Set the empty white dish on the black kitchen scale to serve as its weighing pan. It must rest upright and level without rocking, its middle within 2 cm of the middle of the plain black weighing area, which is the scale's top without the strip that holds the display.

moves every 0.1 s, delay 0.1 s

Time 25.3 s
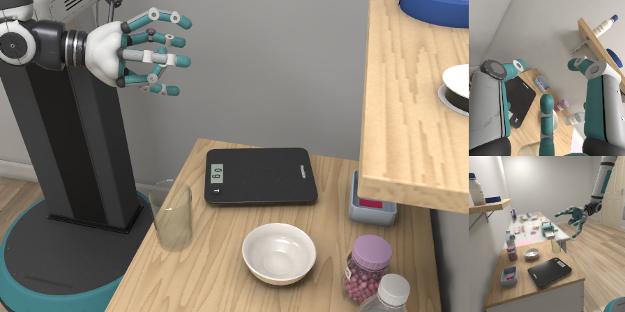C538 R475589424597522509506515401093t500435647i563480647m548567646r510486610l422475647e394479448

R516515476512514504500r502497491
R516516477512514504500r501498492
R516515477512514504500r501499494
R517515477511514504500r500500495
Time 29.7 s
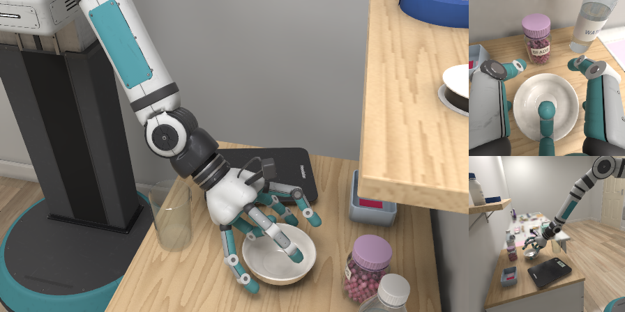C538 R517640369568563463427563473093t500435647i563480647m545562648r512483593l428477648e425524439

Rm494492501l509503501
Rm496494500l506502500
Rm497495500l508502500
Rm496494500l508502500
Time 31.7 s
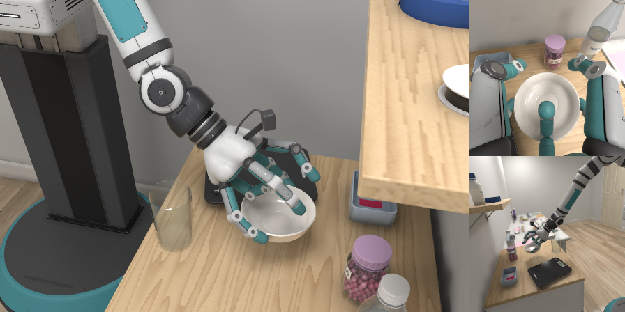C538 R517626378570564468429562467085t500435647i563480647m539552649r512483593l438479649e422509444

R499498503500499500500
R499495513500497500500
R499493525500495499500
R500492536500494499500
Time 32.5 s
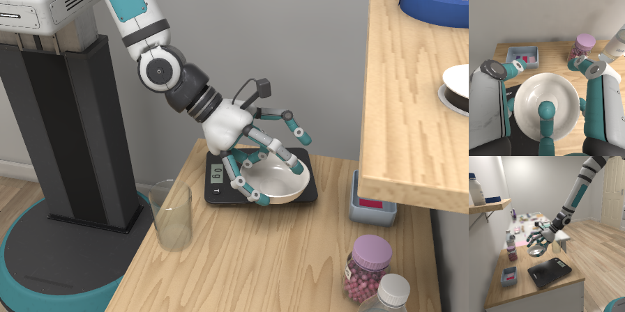C538 R516623400574563478434562458085t500435647i563480647m539552649r512483593l438479649e422501450

R500505544501492499500
R499508539501492499500
R499510534500494500500
R499513526500497500500
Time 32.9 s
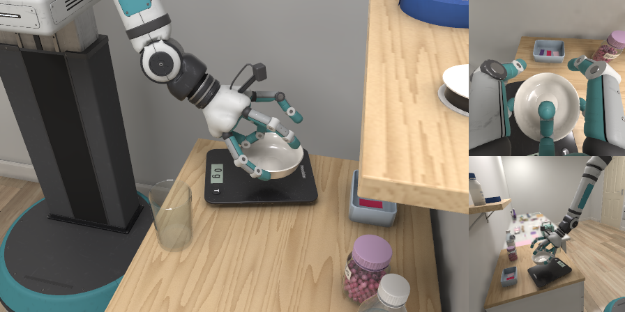C538 R516626418577563487440563451085t500435647i563480647m539552649r512483593l438479649e425499455

R499515520
R499516512500499500500
R499514506
R499510502
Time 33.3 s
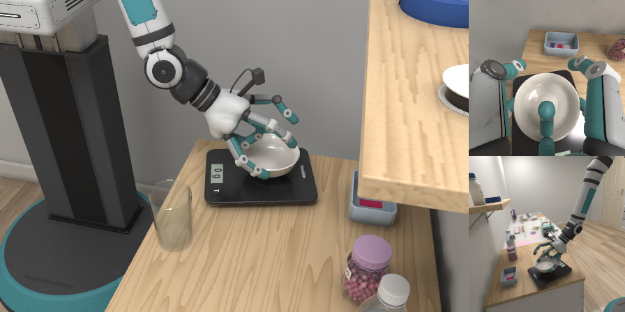C538 R516633426577563488441563449085t500435647i563480647m539552649r512483593l438479649e428502457

R499506501
R499503501
hold
hold
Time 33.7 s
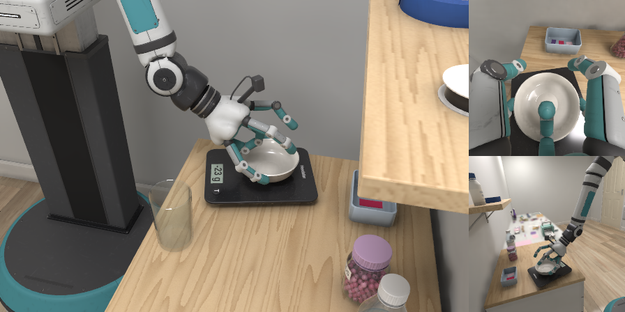C538 R516636426577563488441563449085t500435647i563480647m539552649r512483593l438479649e430505456

Rm504506500l493498500
Rm504505500l494498500
Rm505506500l493498500
Rm504506499l493498499
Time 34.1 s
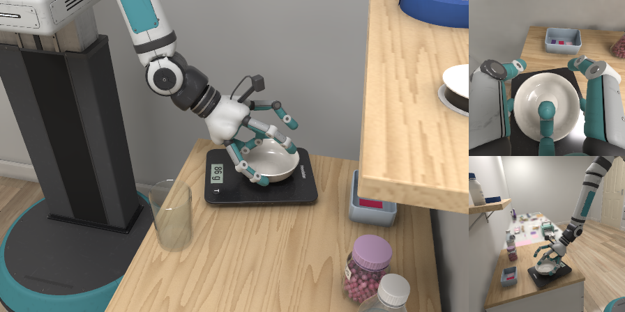C538 R516636426577563488441563449088t500435647i563480647m542556649r512483593l433477649e430505456

Rm504507499l492498499
Rm504508499l491498499
Rm504507499l492498499
Rm504506499l493498499
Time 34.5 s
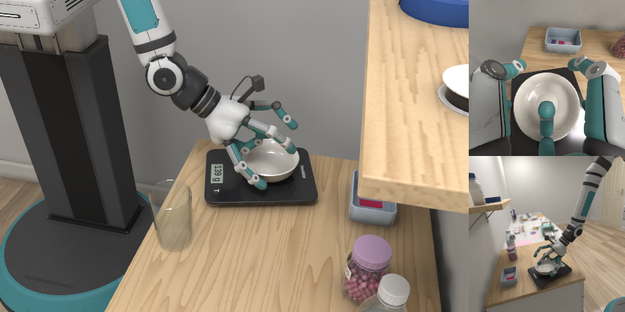C538 R516636426577563488441563449095t500435647i563480647m547565648r512483593l424475648e429505456

Rm503504499l496499499
hold
Rl499500499
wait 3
R498490501
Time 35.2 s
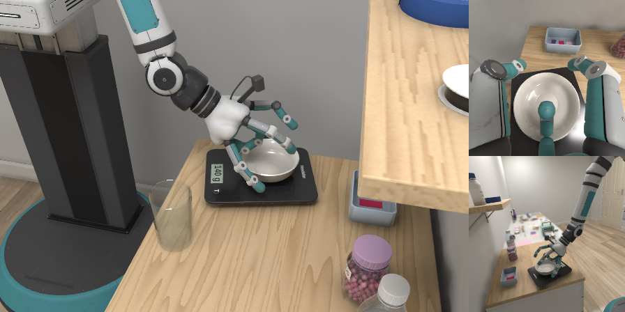C538 R516636426577563488441563449099t500435647i563480647m551569647r512483593l419474647e430505456

R496479501
R490470502
R483465503
R473462505
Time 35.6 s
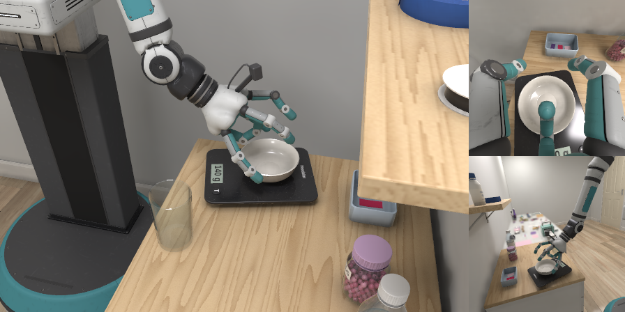C538 R514629426577563488441563449099t500435647i563480647m551569647r512483593l419474647e426498458

R465464507
R461470508
R462477507
R466483506
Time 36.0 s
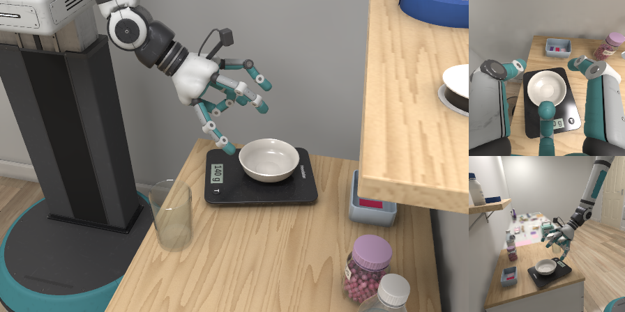C538 R500614428577563488441563449099t500435647i563480647m551569647r512483593l418474647e415483462

R472488505
R484494503
R494498501
hold
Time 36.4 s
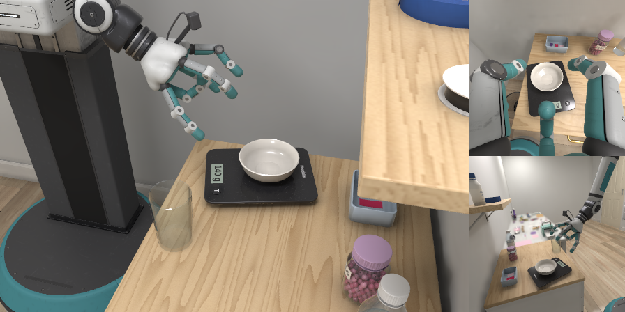C538 R489609430577563488441563449099t500435647i563480647m551569647r512483593l418474647e407476463

R500499501
Rt500499500i501500500m489485500r494509520l518506500
Rt500495500i504498500m491487499r471541549l515505500
Rt500491500i507497500m495493499r445575550l508502500
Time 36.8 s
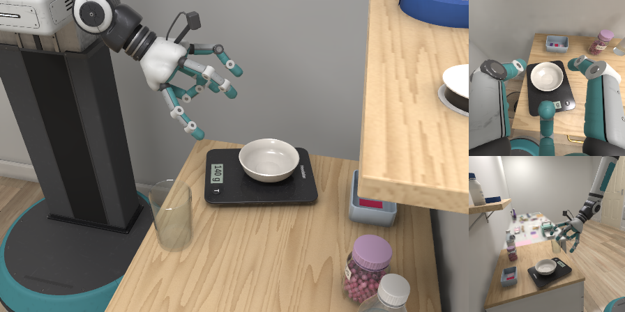C538 R489609430577563488441563449095t500435647i563480647m548566648r512484597l422475647e407476463

Rt500490500i510497500m503504499r449569532l496499500
Rt500490500i511497500m505508500r464549508l491497500
Rt500490500i511497500m506509500r483523498l490497500
Rt500490500i510496500m506509500r491513499l489496500
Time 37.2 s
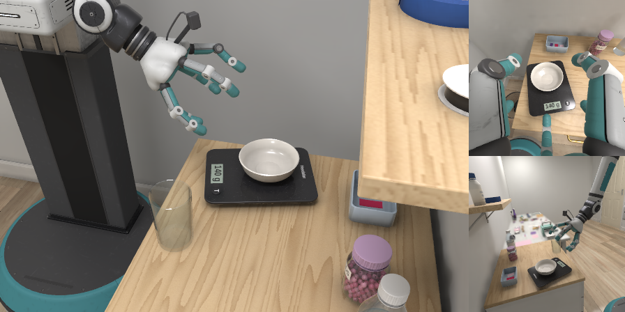C538 R489609430577563488441563449131t500424647i573477647m545562647r460555648l428476647e407476463

Rt500492500i508497500m505507500r492512499l491497500
Rt500496501i506498500m504505500r495508500l494498500
Rt500498501r497504500
Rt500497500r499501500l499500500
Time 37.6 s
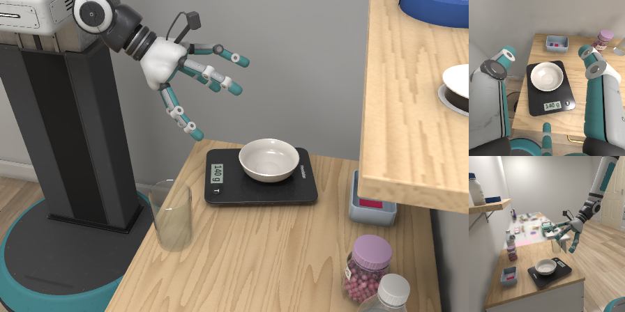C538 R489609430577563488441563449158t500412647i585472647m552572647r448572647l415472647e407476463

Rt500498499
hold
hold
hold
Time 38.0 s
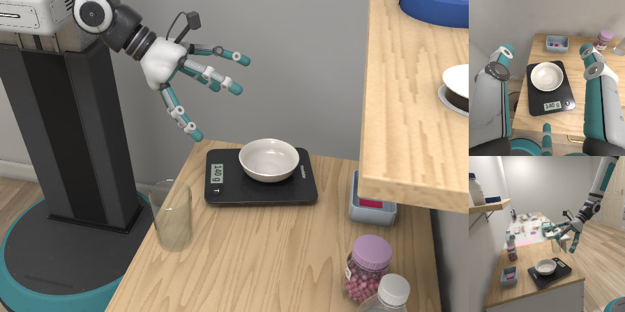C538 R489609430577563488441563449158t500410647i586472647m553573647r447573647l414472647e407476463

hold
hold
hold
hold
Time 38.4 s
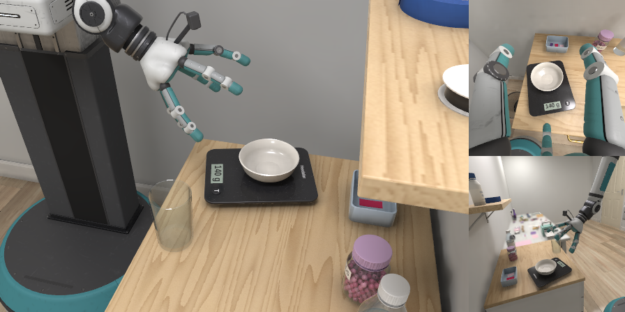C538 R489609430577563488441563449158t500410647i586472647m553573647r447573647l414472647e407476463

hold
hold
hold
hold
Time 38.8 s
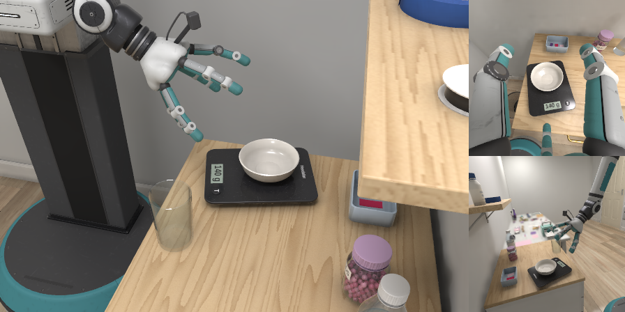C538 R489609430577563488441563449158t500410647i586472647m553573647r447573647l414472647e407476463

done
